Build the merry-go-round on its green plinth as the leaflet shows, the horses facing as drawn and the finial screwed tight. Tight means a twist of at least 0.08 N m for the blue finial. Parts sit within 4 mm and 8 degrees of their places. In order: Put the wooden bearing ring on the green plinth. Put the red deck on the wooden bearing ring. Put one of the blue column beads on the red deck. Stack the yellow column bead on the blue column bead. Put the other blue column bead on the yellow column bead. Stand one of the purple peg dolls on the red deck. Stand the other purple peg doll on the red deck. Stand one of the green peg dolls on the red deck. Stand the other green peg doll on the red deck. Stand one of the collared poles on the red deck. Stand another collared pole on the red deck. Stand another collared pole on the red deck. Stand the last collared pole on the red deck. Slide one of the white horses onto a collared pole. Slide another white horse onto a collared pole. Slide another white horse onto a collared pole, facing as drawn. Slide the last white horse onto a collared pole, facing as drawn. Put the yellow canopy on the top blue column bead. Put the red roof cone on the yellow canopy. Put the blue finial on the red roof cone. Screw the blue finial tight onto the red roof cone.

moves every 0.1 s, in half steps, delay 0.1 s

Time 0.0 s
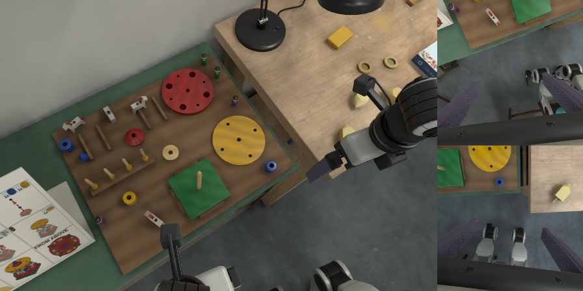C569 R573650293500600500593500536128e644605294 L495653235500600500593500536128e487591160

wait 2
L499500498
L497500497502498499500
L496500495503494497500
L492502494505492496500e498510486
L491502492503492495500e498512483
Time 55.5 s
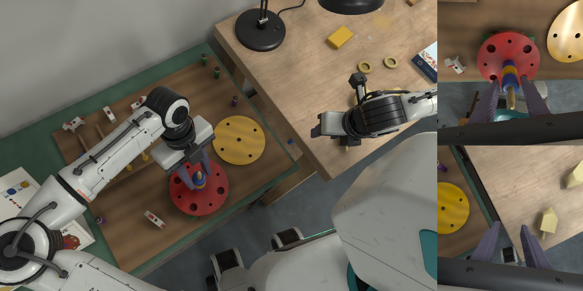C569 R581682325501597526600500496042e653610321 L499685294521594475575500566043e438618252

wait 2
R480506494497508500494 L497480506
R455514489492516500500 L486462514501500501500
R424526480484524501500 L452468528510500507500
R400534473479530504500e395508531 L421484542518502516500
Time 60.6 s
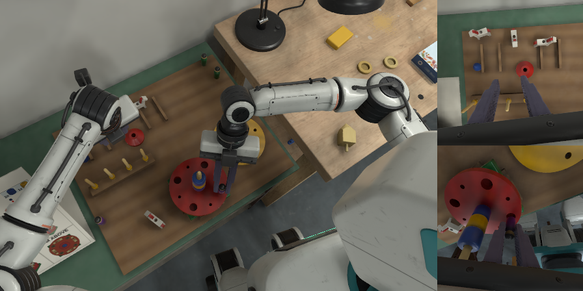C569 R514696290494589455599500488018e592635326 L445682322484597520580500560043e432618237

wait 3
R500502500
R499504501
R500508503
R500510500
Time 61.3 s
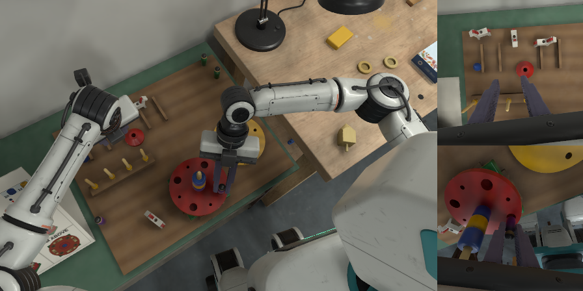C569 R514696290494589455599501488018e592635326 L445682322485597520580500560043e432618237

R500512500
R500512500
R500512500
R500510500e500498500
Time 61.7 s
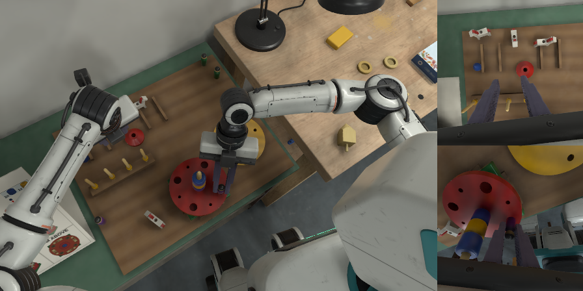C569 R514698291494589455599501488018e592636325 L445682322485597520580500560043e432618237

R500510500
R500510500
R500510500
hold
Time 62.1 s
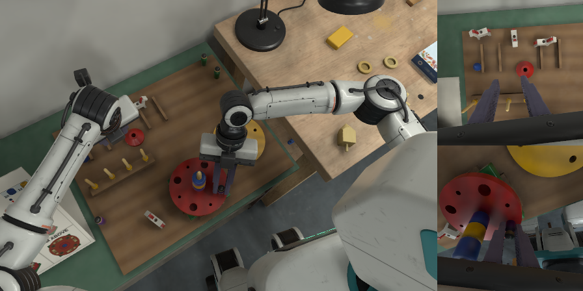C569 R514701290494589455599500488018e592637325 L445682322485597520580500560043e432618237

hold
R500502500500500500510 L500484489500502500493
L500472469500504500500
L490486436499512499500
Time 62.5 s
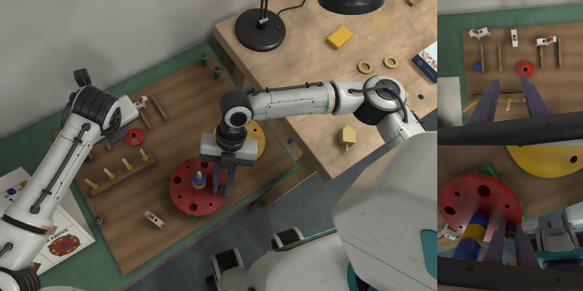C569 R514701290494589455599500488018e592637325 L445681321485597520580500560043e432618236

L479510405494520497500
L475520387493522496500
R500496503 L476522385494524497500
R503478511501500499500 L476522385494524497500
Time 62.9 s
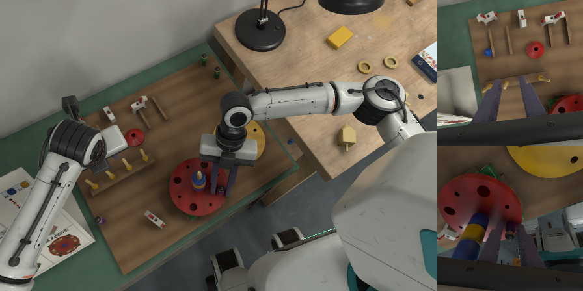C569 R514701290494589455599500488028e592637325 L442681302489597520587500549036e429624217

R510460524503500500500 L475526387493522496500
R537446540510498499500 L477542401493520496500
R569444552520498497500 L484558422493516499500e527540425
R596460557530498496500e582440520 L490560453e518530456
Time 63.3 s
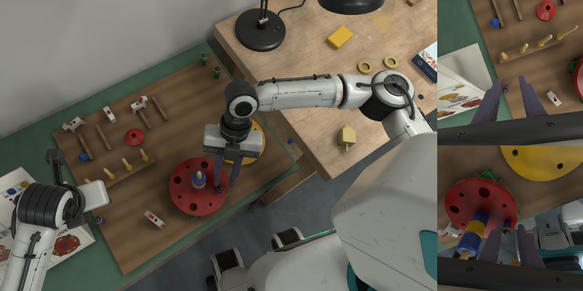C569 R517694296495591458599500488028e596632327 L436688279494598518594499534036e433634192

R613478554535496496500e593442514 L496550482497504500500
R620488552537496494500e600452507 L499528496
R622490551537496494500e600458499
R622486551537496494500 L500500500
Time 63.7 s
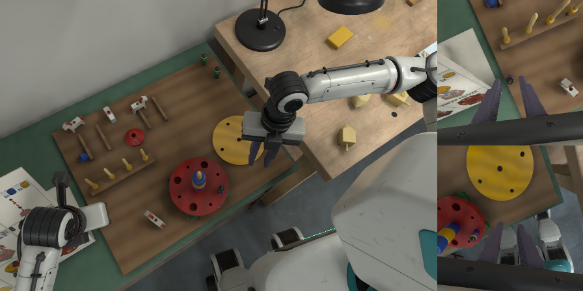C569 R541687308497598482600501490028e617621330 L435698272495599517596500529036e435638186

R622486551537496494500
R617486549537496494500
R610486548535496496500 L500500500
R586490538527498496500
